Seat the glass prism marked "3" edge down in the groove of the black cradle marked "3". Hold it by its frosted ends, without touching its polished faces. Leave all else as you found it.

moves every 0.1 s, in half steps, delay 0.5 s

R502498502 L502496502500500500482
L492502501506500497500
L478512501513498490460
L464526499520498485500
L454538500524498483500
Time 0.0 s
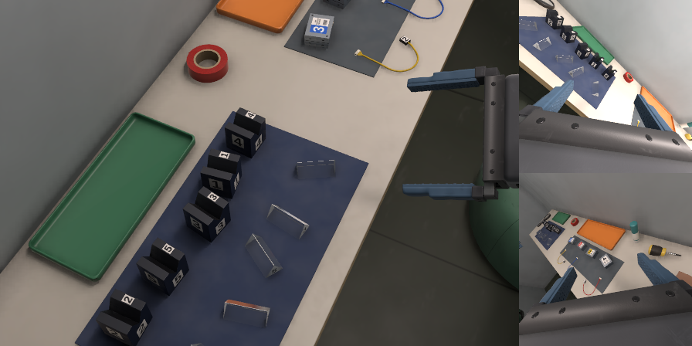C556 R573621515428556458465523591110e669638640 L540635352412540526509460591110e665702296

L454546500524498481500
R504496499 L462548501522498483500
L472544500518498485500
L484538500515498488500
L494522501509500493500
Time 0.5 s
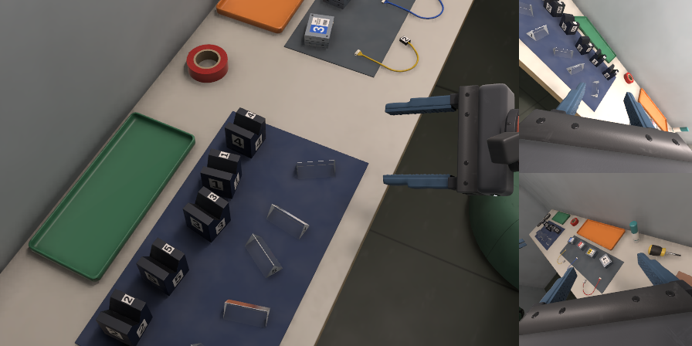C556 R573621516428556458465523591110e669638640 L533640352416544531505449586070e662702295

L500508500
hold
hold
hold
hold
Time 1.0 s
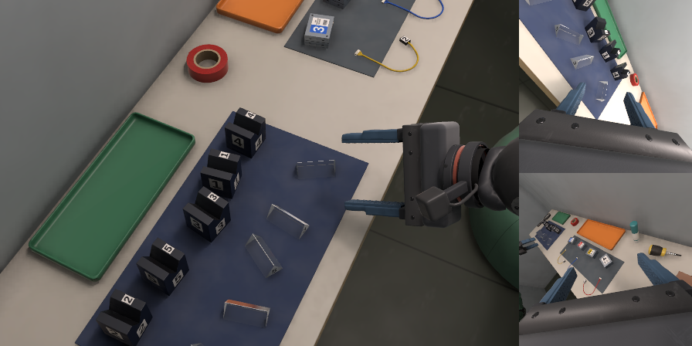C556 R573621515428556458465523591110e669637640 L524652352422550538495435576070e659703296

hold
L504492501
hold
L504494499
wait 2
L498490500497492492500
L492486499492484485500
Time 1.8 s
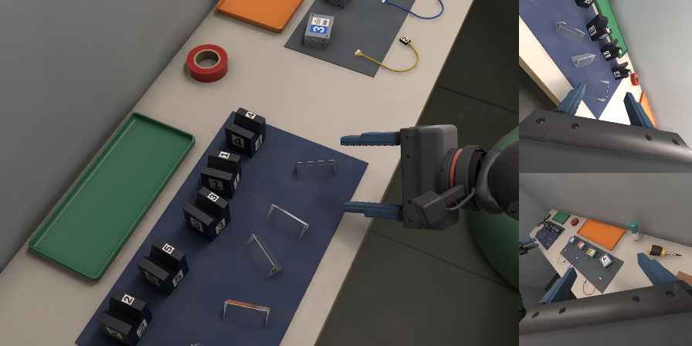C556 R573621515428556458465523591110e669637640 L524652352422550538495434575070e659703296

L490484497487482481500
L488486498487480478500
L486488498485478476500
L485492496485478476500
L485494496487478476500
L485494496487478476500
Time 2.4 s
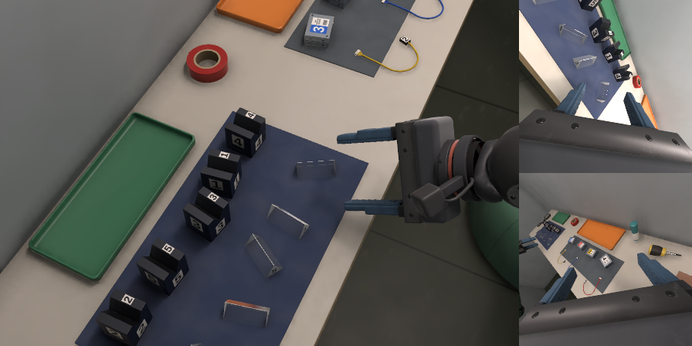C556 R573621515428556458465523591110e669637640 L523651351423555532487437577070e656698293

L485494496485478478500
L483496496485478476500
L483500496485478476500
L483500494485476476500
L487502494487478478500
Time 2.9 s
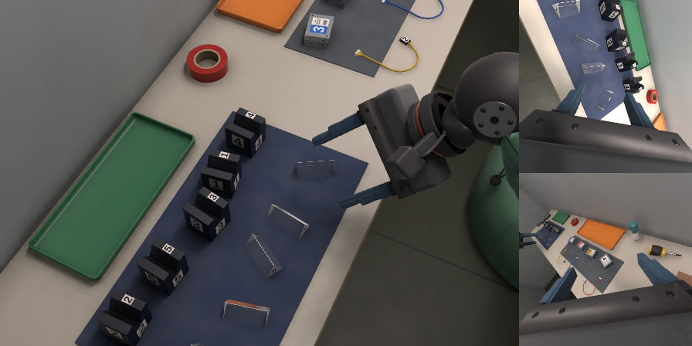C556 R573621515428556458465523591110e669637640 L519650350434574509459453578070e640678284

L487506496487480478500
L487508494487480478500
L489510493489482479500
L491510495492486485500
L495512495493490491500
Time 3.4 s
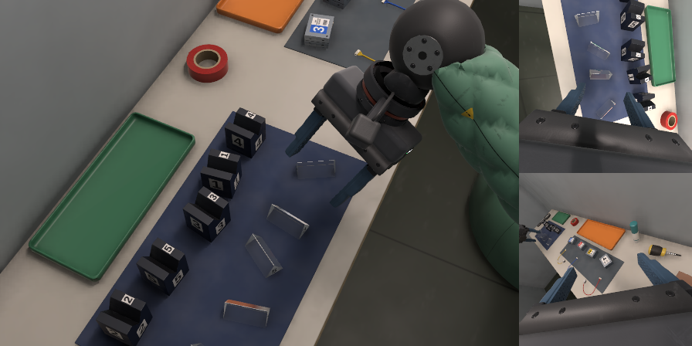C556 R573621515428556458465523591110e669637640 L513650348453587486434476571070e623658281

L499506496
hold
L502496502500500500500
hold
hold
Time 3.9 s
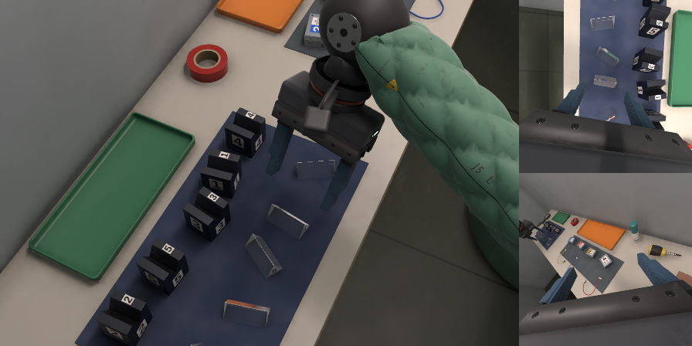C556 R573621515428556458465523591110e669637640 L509654347474592470420497560070e611643282

hold
L499514494
L494532487502500500500
L492538485
L494530489
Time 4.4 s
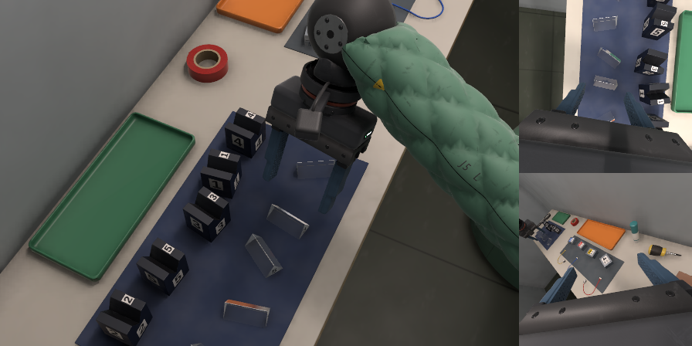C556 R574621515428556458465523591110e669637640 L509655346477592468419500558070e610642282

L497522492
L497514496
L500504498
hold
hold
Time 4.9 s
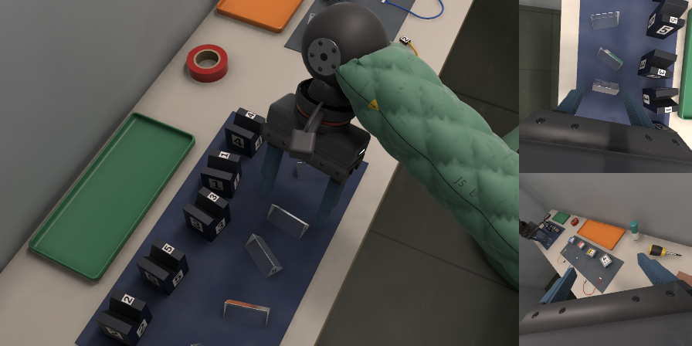C556 R573621515428556458465523591110e669637640 L507661344477592469419500558070e612644282

L502496500500500500494
hold
L502496502500502500494
hold
L502496500500500500494
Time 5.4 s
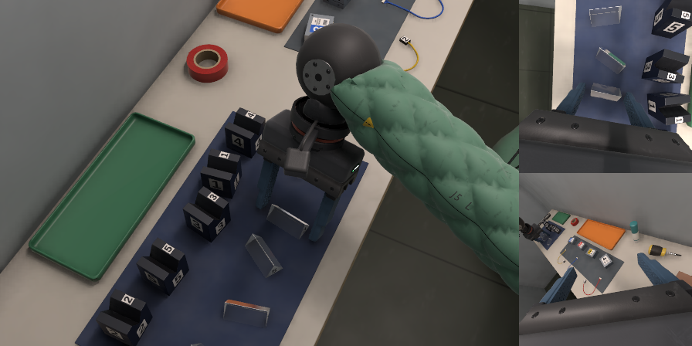C556 R573621515428556458465523591110e669637640 L506665343477592469419500558070e613645282

L502496500e496484499
L502496502500500500494e492482501
Le494492501
L502496502500500500494
hold
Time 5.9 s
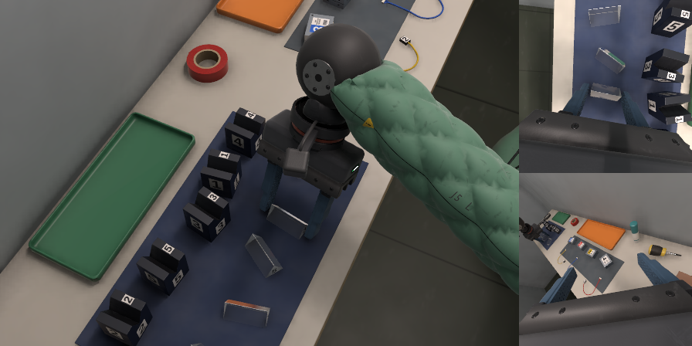C556 R573621515428556458465523591110e669637640 L506665343477592469419500559052e613646282

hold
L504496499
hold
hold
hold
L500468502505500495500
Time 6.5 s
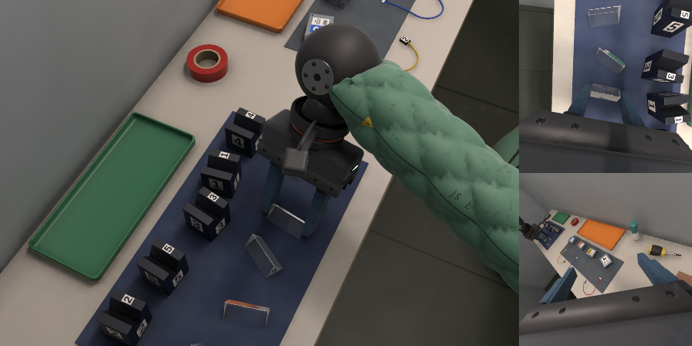C556 R573621515428556458465523591110e669637640 L506665343477592469419500559049e613644282

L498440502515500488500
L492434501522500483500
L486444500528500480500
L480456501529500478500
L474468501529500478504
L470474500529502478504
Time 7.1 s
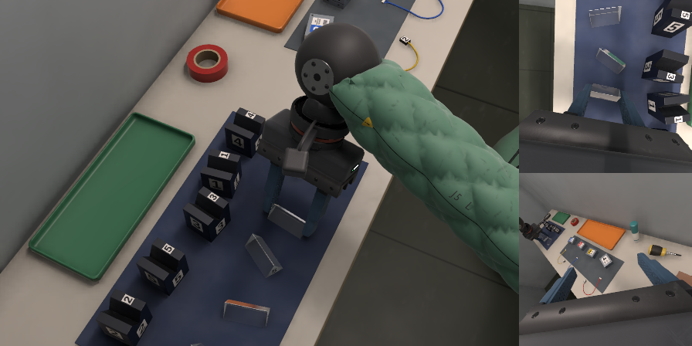C556 R573621515428556458465523591110e669637640 L506663342479593470419500559049e613644282

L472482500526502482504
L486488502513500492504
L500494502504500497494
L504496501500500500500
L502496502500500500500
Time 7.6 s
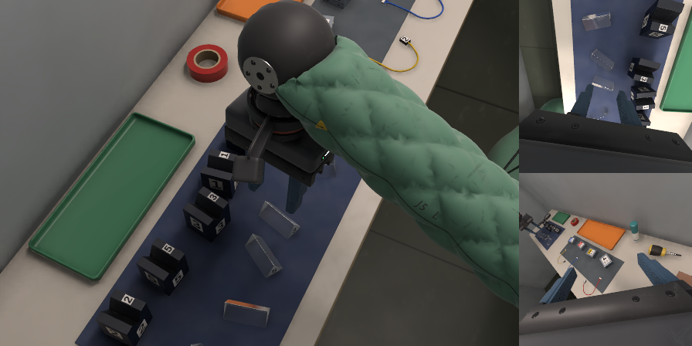C556 R573621515428556458465523591110e669637640 L501650343497600495419501559043e605637284

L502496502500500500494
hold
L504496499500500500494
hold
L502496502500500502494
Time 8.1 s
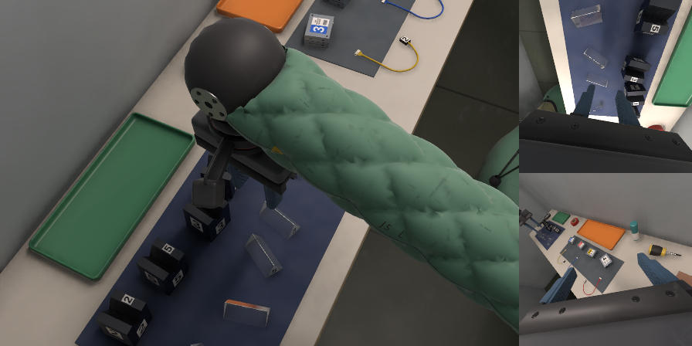C556 R574621515428556458465523591110e669637640 L497648343506600507420501560031e602633285

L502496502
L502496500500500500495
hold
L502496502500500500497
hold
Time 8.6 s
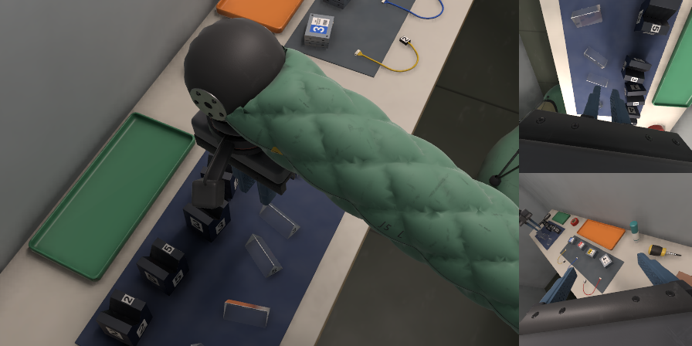C556 R573621515428556458465523591110e669637640 L497648343506600507420501560019e602633285

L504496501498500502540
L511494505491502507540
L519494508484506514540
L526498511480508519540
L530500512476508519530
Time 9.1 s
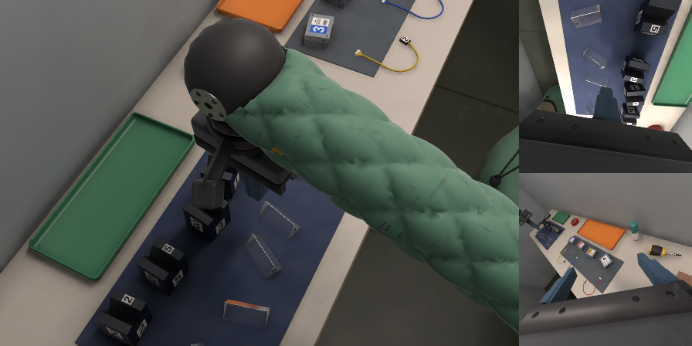C556 R573621515428556458465523591110e669637640 L497648343506600507420500560000e602633285

L530502512475508522500
L528508512477510521500
L525512509478510519500
L519514506480506517500
L510518501486504514500
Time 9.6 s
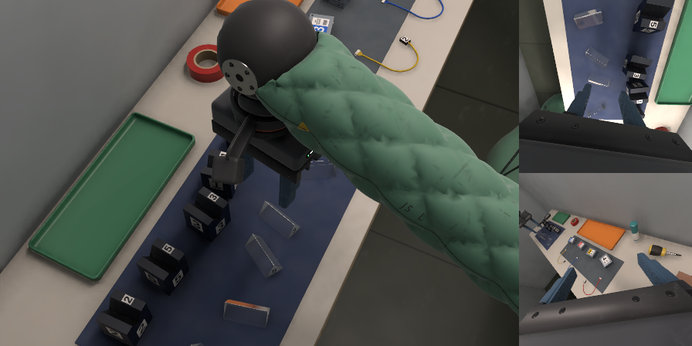C556 R573621515428556458465523591110e669637640 L501648344496600497422499563060e604636285

L504520499489504510500
L502512498
L502502500
hold
hold
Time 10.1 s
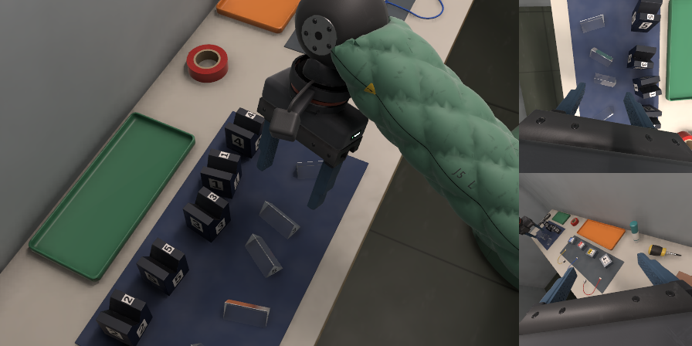C556 R574621515428556458465523591110e669637640 L507652347477594476427500569070e609643283

L497514494
L492532489500502502500e508498497
L490536489
L493530491
L495522493
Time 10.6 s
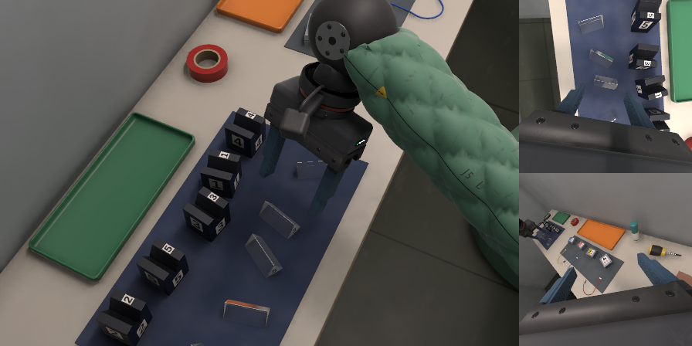C556 R573621515428556458465523591110e669637640 L507655346473592472428500570070e611645283

L497514494
L500504498
hold
L502496500500500500494
hold
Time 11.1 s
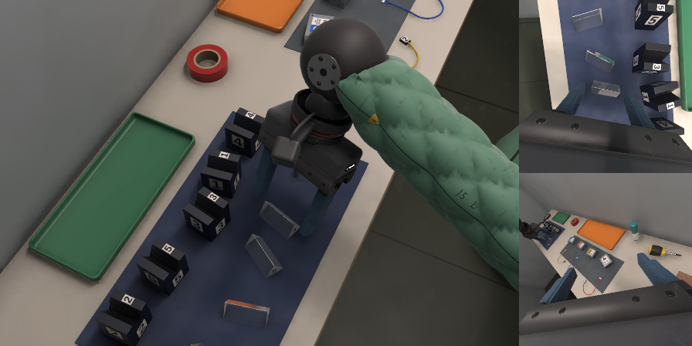C556 R573621515428556458465523591110e669637640 L505663344472592472429500570070e614646282

hold
hold
L504496501500500500494
hold
L502496500500500500494
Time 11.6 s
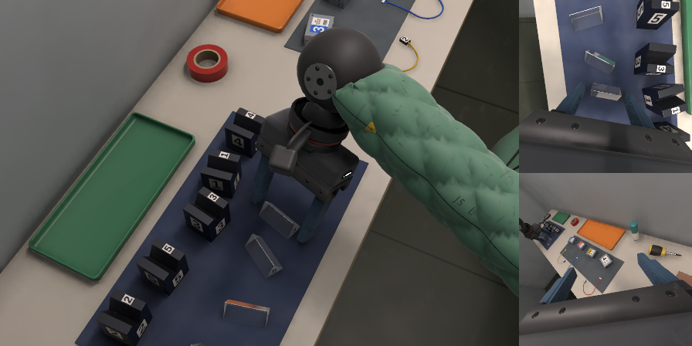C556 R573621515428556458465523591110e669637640 L504665343472592472429500570070e614647282

hold
L502496502498500500494
hold
L502496502500500502494
hold
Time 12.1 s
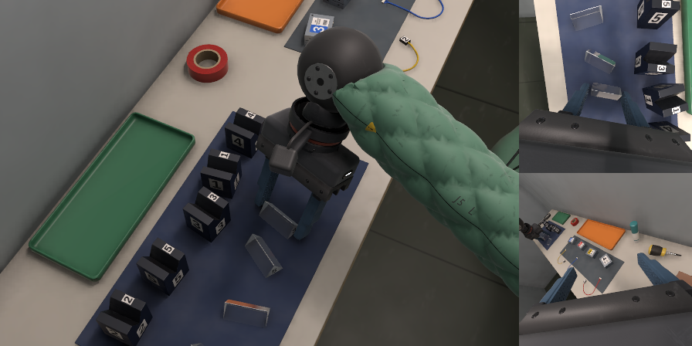C556 R573621515428556458465523591110e669637640 L504665343472592472429500570052e614647282

L502496500500500500494
hold
hold
L502468500507500495500
L500440500515498488500
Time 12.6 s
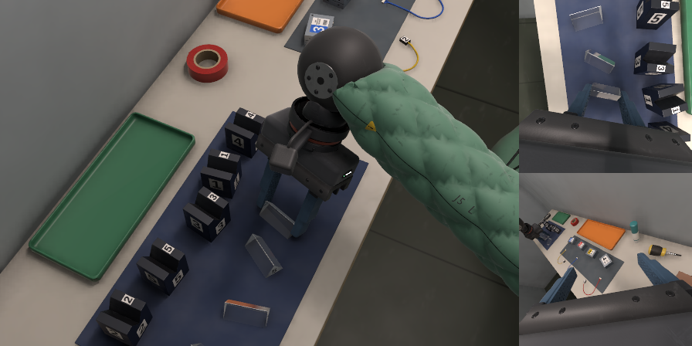C556 R573621515428556458465523591110e669637640 L504665343472592472429500570049e614647282

L494436503522496481500
L488448502525496476500
L482460500527496476500
L476466499527496476500
L474474499527494476500
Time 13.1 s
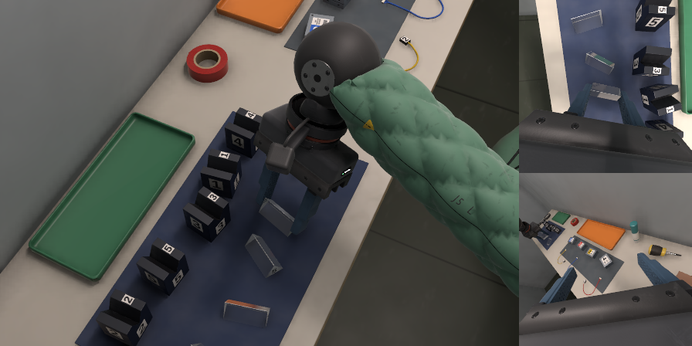C556 R573621515428556458465523591110e669637640 L504661343475594476429499570049e613646282

L472480500527494476500
L470482500527496478500
L468486500527496478500
L468490500527496476500
L468494500527496476500
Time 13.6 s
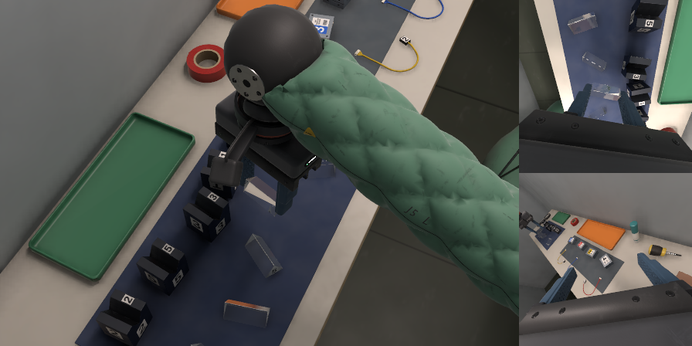C556 R573621515428556458465523591110e669637640 L498650343497600499426498567049e605637284

L468498500527496476500
L472500500527494478500
L478502499524496481500
L486506500520496483500
L492510501513498490500
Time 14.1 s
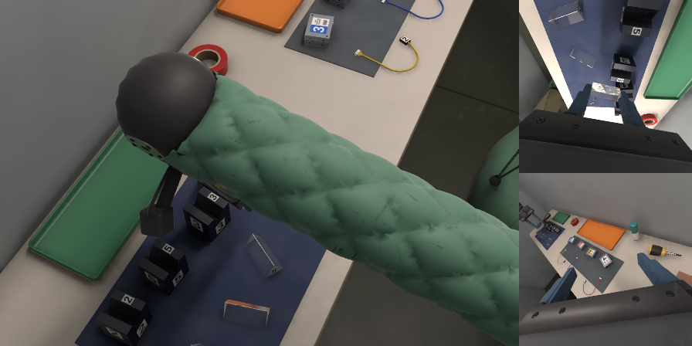C556 R573621515428556458465523591110e669637640 L489647343520595526423499563049e596625288

L498516500505498495500
L500508502
hold
hold
L504496499
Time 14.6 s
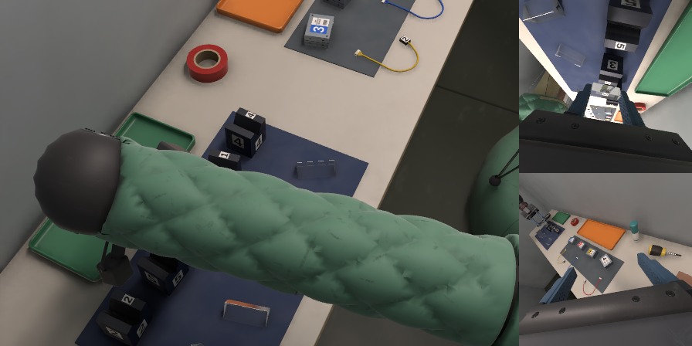C556 R573621515428556458465523591110e669637640 L482649342535581547420500560049e588615294

hold
L504500499500502500500
L504504501
L502506502
L502506500
L504506499
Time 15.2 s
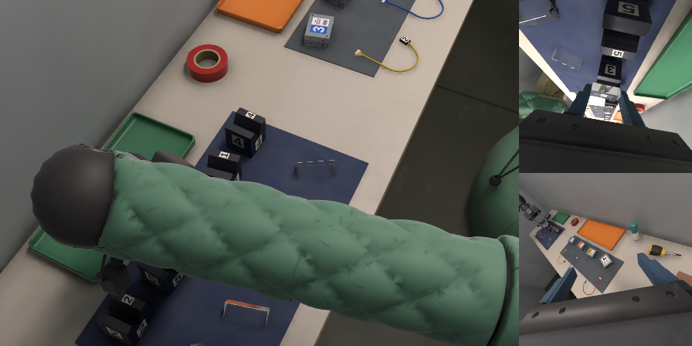C556 R574621515428556458465523591110e670637640 L481651343536580548420500560049e587614294

L504506499
L504506501
L502506502
L502504500
L502502500
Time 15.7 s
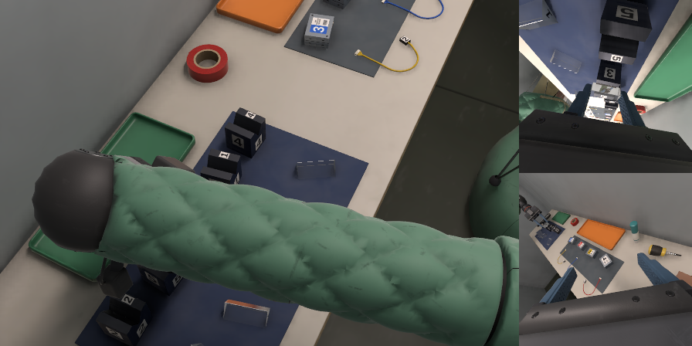C556 R573621515428556458465523591110e670637640 L481653342536580548420500560049e587614294

L502496500
hold
hold
hold
hold
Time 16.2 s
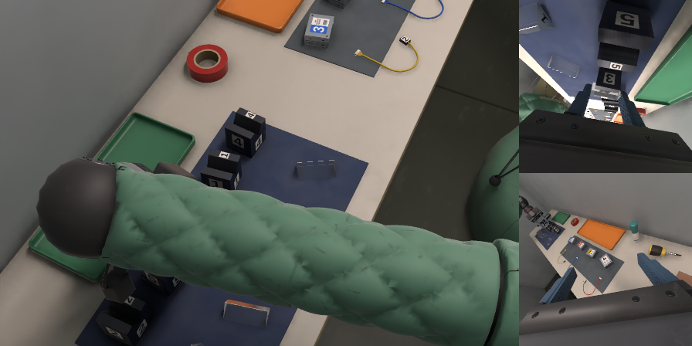C556 R574621515428556458465523591110e670637640 L481656343536580548420500560049e587615294

hold
L504496499500500500519
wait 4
L497474494
L490446483
L485428476
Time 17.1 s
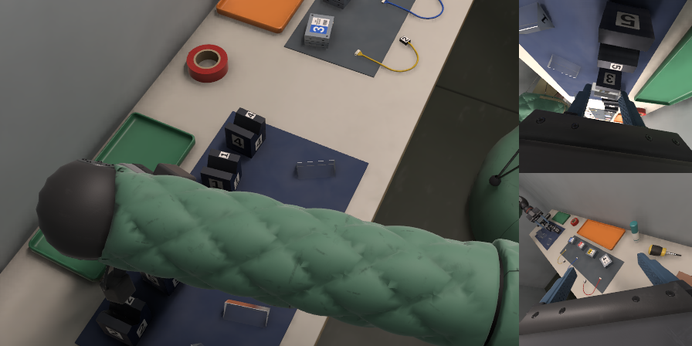C556 R573621515428556458465523591110e669637640 L482656342536580548420500560055e587615294

L482426474
L483432476
L485444478
L492466487
hold
